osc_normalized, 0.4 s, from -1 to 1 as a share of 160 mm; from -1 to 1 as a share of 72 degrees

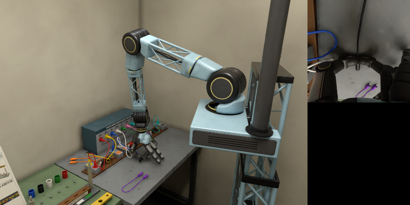R 514 -226 4, -7 13 -99, -100 1 7, 0, tips 0 -15 157, 30 123 159, 0 8 160, -30 119 162. Base. Camera 78 1042 832, 26 -91 -32, -96 -28 1

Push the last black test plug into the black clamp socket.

[0.000, 0.001, 0.132, 0.000, 0.000, 0.000, 1.00, 0.000, -0.006, 0.005, 0.000, -0.005, 0.008, 0.000, 0.009, 0.009, 0.000, -0.004, 0.008, 0.000, 0.000, 0.000]
